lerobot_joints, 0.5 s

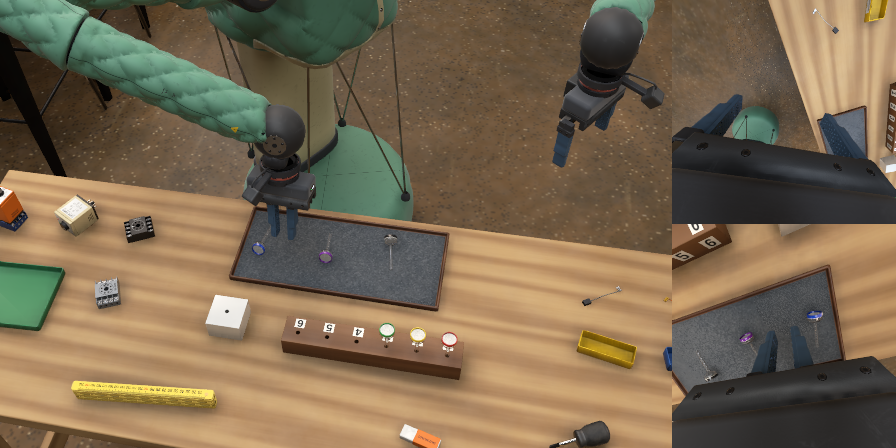R joints 7 115 -20 133 87 -65 -79, 506 -547 75, 12 -17 -98, -87 -50 -2, 20. L joints 101 11 -86 78 99 -97 69, 823 -144 233, 0 0 -100, 0 -100 0, 110. Torso joints 523. Camera 1232 -1063 1165, -47 42 -77, 69 72 -3
{"right_j1.pos": 7.1, "right_j2.pos": 115.0, "right_j3.pos": -19.9, "right_j4.pos": 133.4, "right_j5.pos": 87.5, "right_j6.pos": -64.9, "right_j7.pos": -78.8, "right_grip.pos": 18, "left_j1.pos": 101.0, "left_j2.pos": 10.8, "left_j3.pos": -86.4, "left_j4.pos": 78.4, "left_j5.pos": 99.2, "left_j6.pos": -97.4, "left_j7.pos": 68.6, "left_grip.pos": 100, "t1.pos": 522.7}

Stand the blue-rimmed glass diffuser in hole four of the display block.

{"right_j1.pos": 13.5, "right_j2.pos": 117.7, "right_j3.pos": -32.0, "right_j4.pos": 131.8, "right_j5.pos": 104.2, "right_j6.pos": -60.1, "right_j7.pos": -92.0, "right_grip.pos": 18, "left_j1.pos": 100.9, "left_j2.pos": 10.7, "left_j3.pos": -86.4, "left_j4.pos": 78.2, "left_j5.pos": 99.1, "left_j6.pos": -97.4, "left_j7.pos": 68.4, "left_grip.pos": 100, "t1.pos": 523.7}
